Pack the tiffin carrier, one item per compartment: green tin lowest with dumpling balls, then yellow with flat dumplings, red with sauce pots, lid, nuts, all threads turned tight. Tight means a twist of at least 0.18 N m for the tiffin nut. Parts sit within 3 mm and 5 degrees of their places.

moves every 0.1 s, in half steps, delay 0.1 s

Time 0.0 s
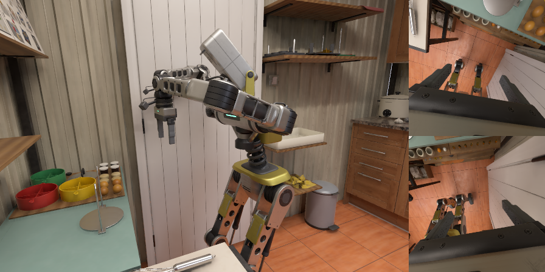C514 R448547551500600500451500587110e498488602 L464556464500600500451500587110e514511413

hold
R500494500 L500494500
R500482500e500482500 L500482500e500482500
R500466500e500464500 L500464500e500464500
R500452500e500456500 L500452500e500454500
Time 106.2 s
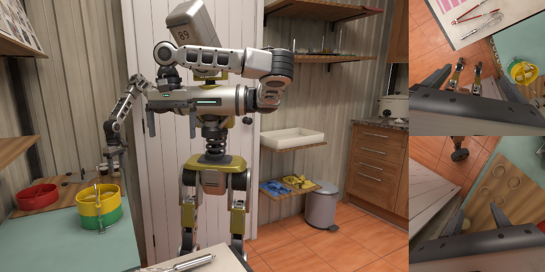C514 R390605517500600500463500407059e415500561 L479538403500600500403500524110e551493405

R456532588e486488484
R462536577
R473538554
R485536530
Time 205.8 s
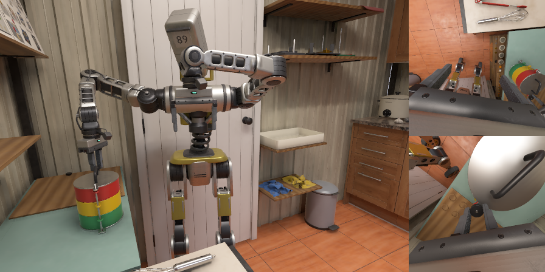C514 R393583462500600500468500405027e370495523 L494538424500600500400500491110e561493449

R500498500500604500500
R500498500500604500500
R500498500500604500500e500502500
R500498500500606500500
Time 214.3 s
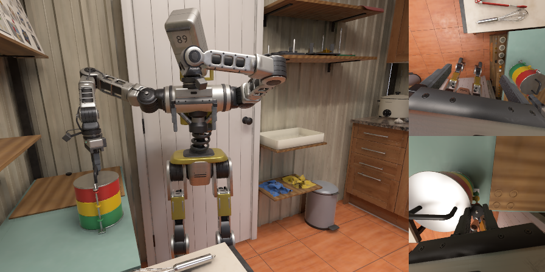C514 R393583462500600500455500589027e371493522 L494538424500600500400500491110e561493449

R500498500500606500500
R500498500500604500500
R500498500500604500500
R500498500500606500500
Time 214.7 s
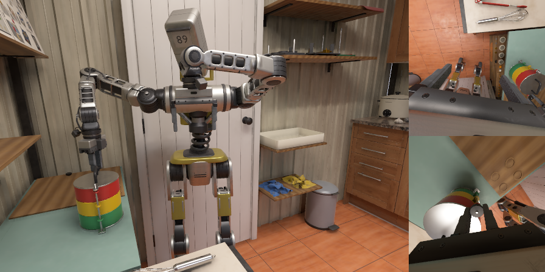C514 R393583462500600500522500597027e371493521 L494538424500600500400500491110e561493449

R500498500500598500500
R500498500500562500500
R500498500500522500513
hold
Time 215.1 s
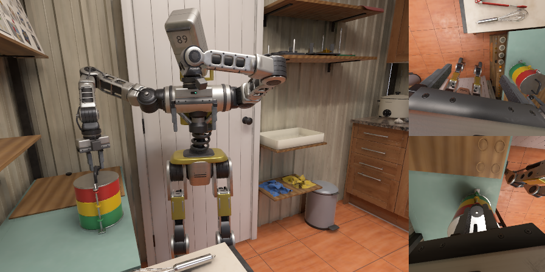C514 R393583462500600500577500564027e371492521 L494538424500600500400500491110e561493449

hold
hold
hold
hold
R496478504
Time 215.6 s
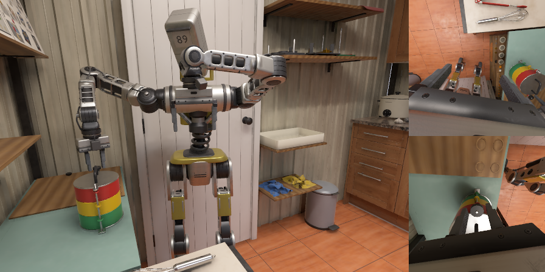C514 R393583462500600500578500563040e371492521 L494538424500600500400500491110e561493449

R487462513500498500506
R463482539500490500500e526474551
R439512564501480498500e530478557
R428528574500476500500e531482555
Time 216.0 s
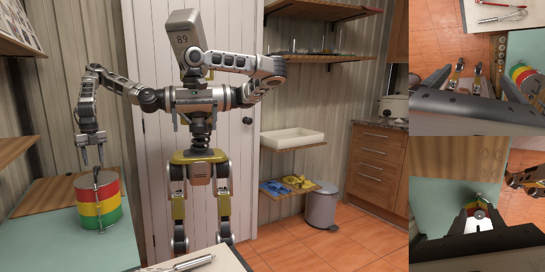C514 R385580470500600500573500569046e376487531 L495538424500600500400500491110e561493449

R427534575500476500500
R427538575500476500500
R427538575502476501500
R427538575502476501500
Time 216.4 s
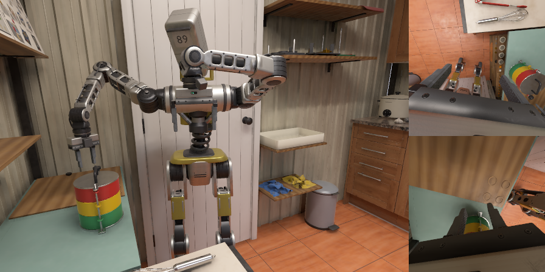C514 R371587484500600500561500579046e380485538 L494538424500600500400500491110e562493449

R427536575500476500500
R427536575500478500500e505526531
R429538576502478501500e501534530
R427538575501476503500
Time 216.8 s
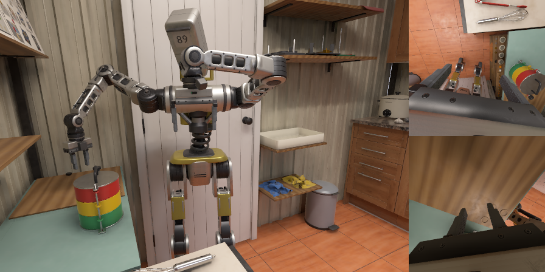C514 R353596503501600500546499589046e381491546 L494538425500600500400500491110e562493449

R427536575499476502500
R427536575500476500500
R427538575502476501500
R428538574502476501500
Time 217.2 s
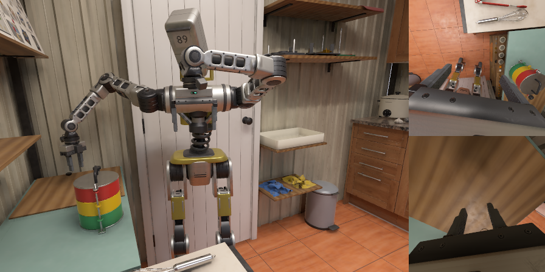C514 R339603517500600500531500595046e381499550 L494538424500600500400500491110e562493449

R427536575500476500500
R427536575500476500500
R428538574502476501500
R431536571502478501500
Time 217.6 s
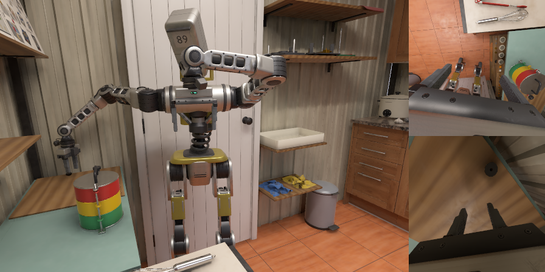C514 R323612533501600500514500599046e379513551 L494538425500600500400500491110e562493449

R437530565501480503500
R451522549501484503500
R466516532502490501500e491560469
R483508516
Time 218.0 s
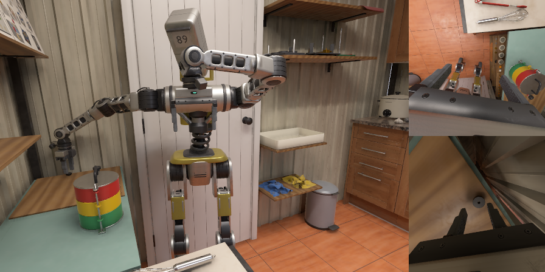C514 R311618545500600500501500600046e376529546 L494538425500600500400500491110e562493449

hold
hold
hold
R498500499500498500500
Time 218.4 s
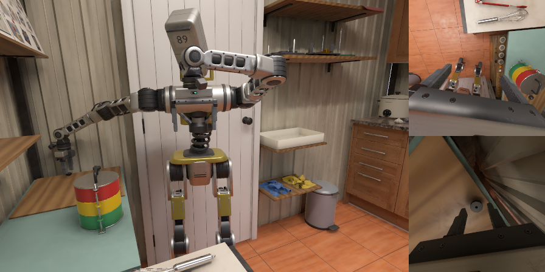C514 R309618546500600500500500600046e375534543 L494538424500600500400500491110e562493449

hold
R500500500500500500500
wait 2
R498508499
R498518499
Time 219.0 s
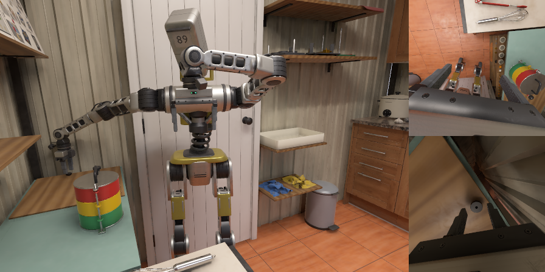C514 R309618546500600500499500600046e375534543 L494538424500600500400500491110e561493449

R498522499
R499520502
R500512500
hold
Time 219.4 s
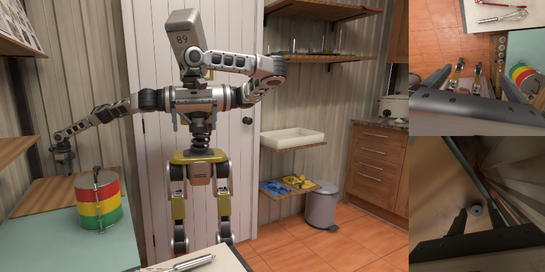C514 R309622547500600500499500600046e375538540 L494538424500600500400500491110e561493449

hold
R500500500500500500478
hold
hold
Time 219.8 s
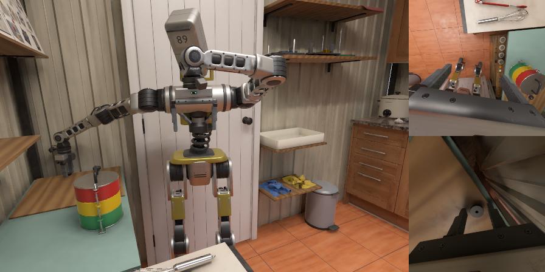C514 R309623546500600500499500600027e375539540 L494538424500600500400500491110e561493449

hold
hold
R500500500500500500497
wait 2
R509482491e513480531
R520462478500496500500e522458555
R535454461500476500500
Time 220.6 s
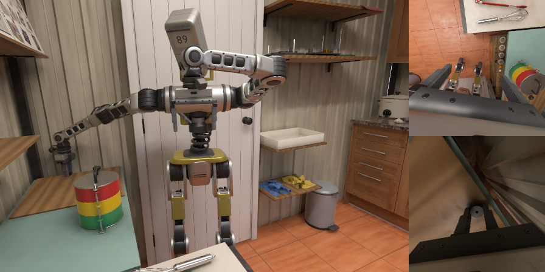C514 R310622545500600500499500600027e375537542 L494538424500600500400500491110e561493449

R549458442500454500500
R558462428498446499500
R563462422499444497500
R564462420499444497500
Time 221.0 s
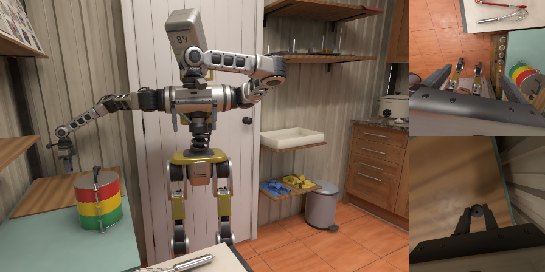C514 R319612534499600501472499596027e381524554 L494538424500600500400500491110e561493449

R565462418499446497500
R565464418499446497500
R565464418498446499500
R564464420498446499500
